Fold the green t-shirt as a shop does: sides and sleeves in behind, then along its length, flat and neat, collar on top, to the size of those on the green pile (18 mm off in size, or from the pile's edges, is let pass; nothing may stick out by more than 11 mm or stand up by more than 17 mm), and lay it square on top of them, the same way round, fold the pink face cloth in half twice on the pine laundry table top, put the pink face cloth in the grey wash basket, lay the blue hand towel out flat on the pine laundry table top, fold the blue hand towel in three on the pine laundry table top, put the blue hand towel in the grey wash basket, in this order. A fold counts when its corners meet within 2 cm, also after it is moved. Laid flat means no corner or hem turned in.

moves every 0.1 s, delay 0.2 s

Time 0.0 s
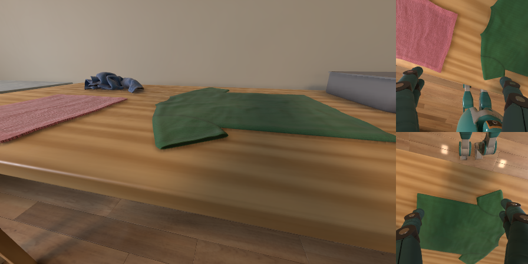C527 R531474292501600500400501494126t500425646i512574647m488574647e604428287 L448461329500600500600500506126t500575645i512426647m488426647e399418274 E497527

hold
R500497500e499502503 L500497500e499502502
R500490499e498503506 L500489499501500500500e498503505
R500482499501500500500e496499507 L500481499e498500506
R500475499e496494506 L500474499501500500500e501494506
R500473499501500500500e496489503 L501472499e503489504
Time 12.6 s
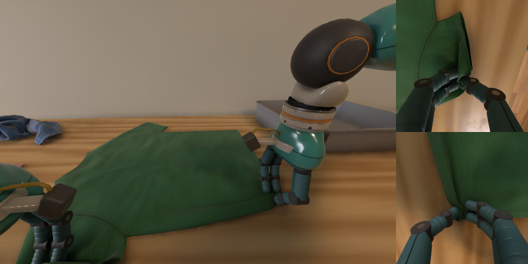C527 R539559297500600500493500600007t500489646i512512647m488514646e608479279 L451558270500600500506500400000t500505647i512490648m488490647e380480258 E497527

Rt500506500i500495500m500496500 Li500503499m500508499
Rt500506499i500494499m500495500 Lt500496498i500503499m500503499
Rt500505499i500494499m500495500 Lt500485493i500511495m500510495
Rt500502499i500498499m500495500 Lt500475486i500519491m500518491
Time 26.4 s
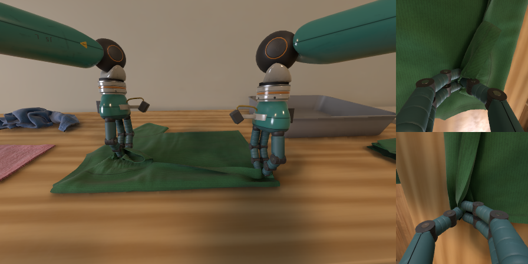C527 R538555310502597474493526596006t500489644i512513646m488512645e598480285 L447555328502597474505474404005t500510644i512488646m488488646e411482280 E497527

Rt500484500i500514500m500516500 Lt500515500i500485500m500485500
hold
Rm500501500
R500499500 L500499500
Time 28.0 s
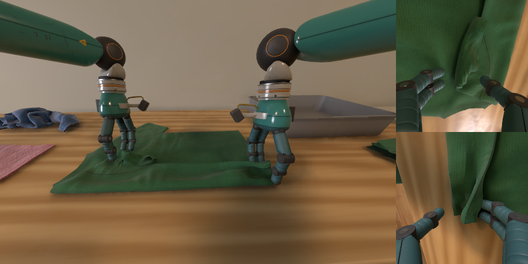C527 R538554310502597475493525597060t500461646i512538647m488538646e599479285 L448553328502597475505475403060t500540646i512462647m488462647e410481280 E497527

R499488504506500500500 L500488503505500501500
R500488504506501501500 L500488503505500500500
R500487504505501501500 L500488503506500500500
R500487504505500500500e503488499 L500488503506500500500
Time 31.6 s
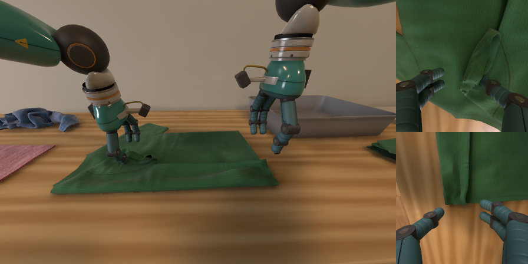C527 R537538316500600500494500600060t500461646i512538647m488538646e604469283 L451554333499597526506526404060t500540646i512462647m488462647e396478273 E497527

L499500509
L499500509
L499500509
L500500505
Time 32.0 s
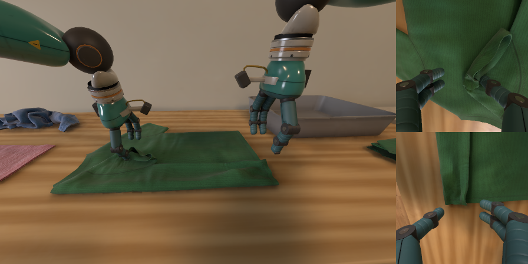C527 R537538316500600500494500600060t500461646i512538647m488538646e604469283 L451554337499597526506526404060t500540646i512462647m488462647e398478274 E497527

hold
L500500500
hold
hold
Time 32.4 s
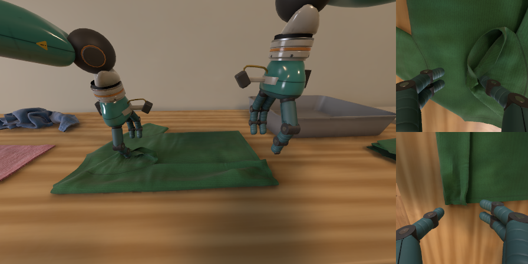C527 R537538316500600500494500600060t500461646i512538647m488538646e604469283 L451554338499597526506526404060t500540646i512462647m488462647e398478274 E497527

hold
L499500504
L498500507
L499500509
L499501509
L499500509
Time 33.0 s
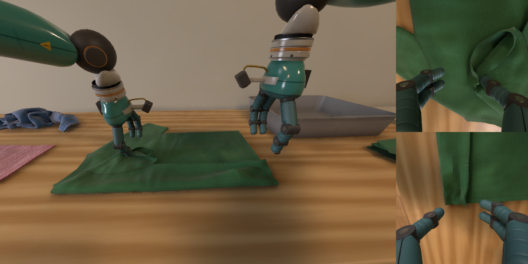C527 R537538316500600500494500600060t500461646i512538647m488538646e604469283 L450554341499597526506526404060t500540646i512462647m488462647e400479275 E497527

L499500508
L498500508
L498501508
L499500509
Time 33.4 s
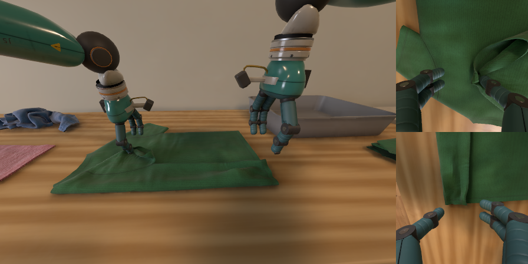C527 R537538316500600500494500600060t500461646i512538647m488538646e604469283 L449554344499597525506526404060t500540646i512462647m488462647e401479276 E497527

L499500509
L498500509
L498501508
L499500508
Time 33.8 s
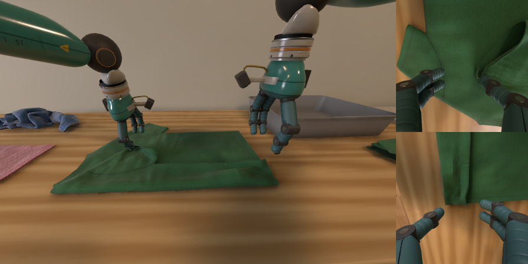C527 R537538316500600500494500600060t500461646i512538647m488538646e604469283 L448554349499597526506526404060t500540646i512462647m488462647e404480277 E497527

L499499508
L498495509
L498491509
L498486509498500500500
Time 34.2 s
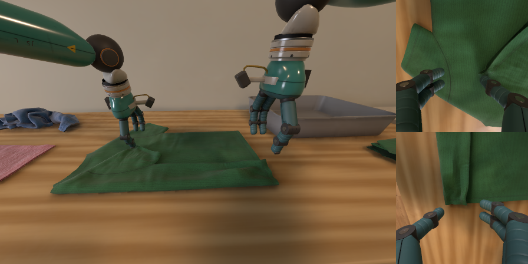C527 R537538316500600500494500600060t500461646i512538647m488538646e604469283 L448553352499597525506525404060t500540646i512462647m488462647e406480278 E497527

L498483509496500500500
L498482508494500500500
L498483507492500500500
L499484506492500500500
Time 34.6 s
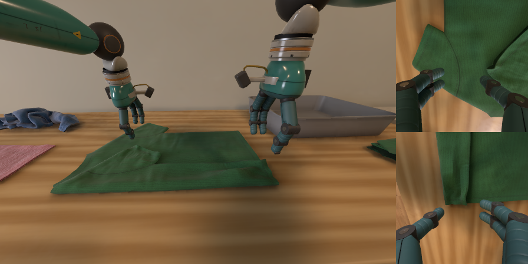C527 R537538316500600500494500600060t500461646i512538647m488538646e604469283 L447547355499598520506520402060t500540646i512462647m488462647e410477281 E497527

L499485506492500500500
L499487505492500500500
L499488503492500500500
L499491502494500500500
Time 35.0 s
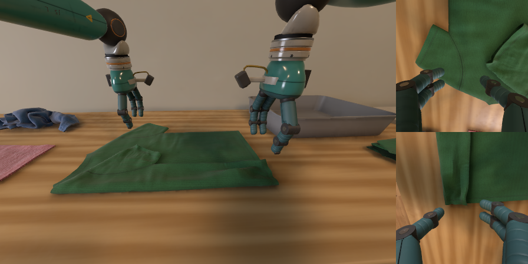C527 R537538316500600500494500600060t500461646i512538647m488538646e604469283 L447540357500600507506507400060t500540646i512462647m488462647e419474284 E497527

L500494501496500500500
hold
L500500500499500500500
hold
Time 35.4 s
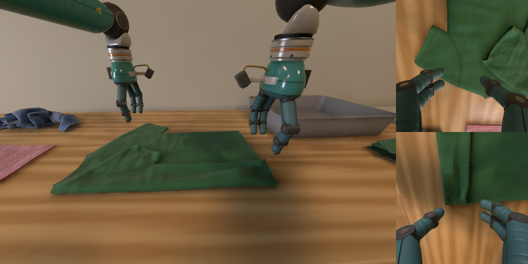C527 R537538316500600500494500600060t500461646i512538647m488538646e604469283 L446538357500600500506500400060t500540646i512462647m488462647e425473286 E497527

hold
B501500500
B509500500
B524499500
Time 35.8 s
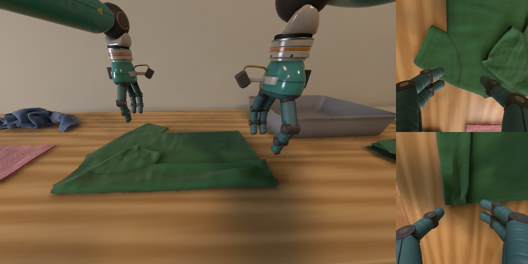C527 R537538316500600500494500600060t500461646i512538647m488538646e604469283 L446538358500600500506500400060t500540646i512462647m488462647e426473286 E497527

B539498500
B549498500
B553498500
B548498500
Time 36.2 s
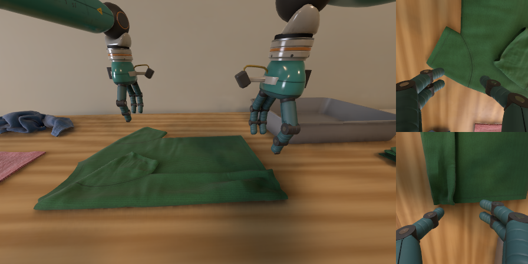C527 R537538316500600500494500600060t500461646i512538647m488538646e604469279 L446538357500600500506500400060t500540646i512462647m488462647e426473283 E497527

B538498500
R500499498 B522499500
hold
L500497496
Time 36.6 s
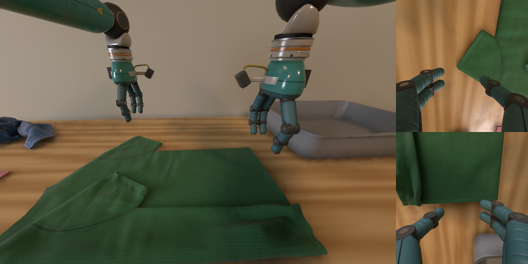C527 R537538316500600499494501600060t500461646i512538647m488538646e604469282 L446538357500600499506499400060t500540646i512462647m488462647e426473285 E497527

hold
hold
hold
hold
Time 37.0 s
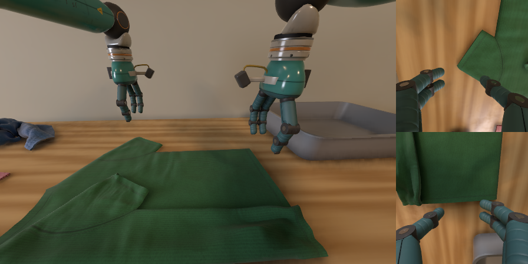C527 R537538316500600500494500600060t500461646i512538647m488538646e604469283 L446538358500600500506500400060t500540646i512462647m488462647e426473286 E497527

hold
hold
hold
hold
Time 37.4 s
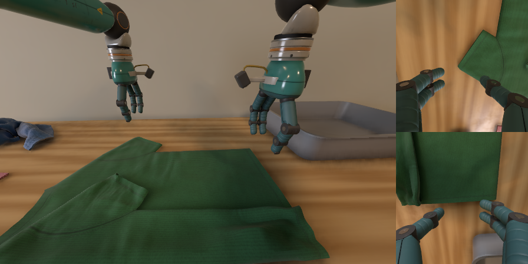C527 R537538316500600500494500600060t500461646i512538647m488538646e604469283 L446537358500600500506500400060t500540646i512462647m488462647e426473286 E497527

R500500504t500507500i500493500m500493500 L500502500t500493500i500507500m500507500
R499500509t500512500i500488500m500488500 L501503498t500488500i500512500m500512500
R498500515t500512500i500488500m500488500 L501506497t500488500i500512500m500512500
R498501518t500503499i500497499m500498499 L500508497t500496499i500503499m500503499
